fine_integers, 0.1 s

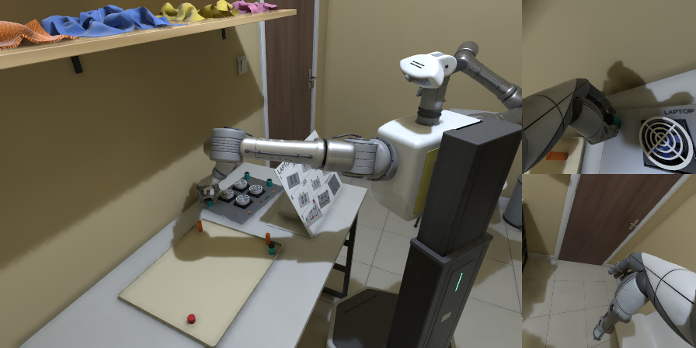R 427 -522 362, 0 0 -100, 100 0 0, 104, tips 9 -10 133, 25 112 135, 7 113 135, -11 113 131. L 614 557 38, -1 1 -100, -53 -85 0, 19, tips 16 -32 134, 26 -68 135, 6 -68 135, -11 -44 65. Base. Camera -539 856 819, 78 -38 -49, -46 -89 -5
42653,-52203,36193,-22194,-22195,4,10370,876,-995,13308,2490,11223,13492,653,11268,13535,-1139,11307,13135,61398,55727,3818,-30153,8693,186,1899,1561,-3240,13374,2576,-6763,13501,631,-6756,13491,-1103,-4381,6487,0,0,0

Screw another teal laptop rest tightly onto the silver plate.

42667,-52213,36200,-22198,-22193,-9,10370,877,-993,13309,2491,11221,13493,655,11266,13535,-1140,11305,13136,61435,55795,3847,-27913,14436,45,447,1659,-4885,12879,2441,-5933,13230,620,-6014,13210,-1104,-4480,6269,6,2,0
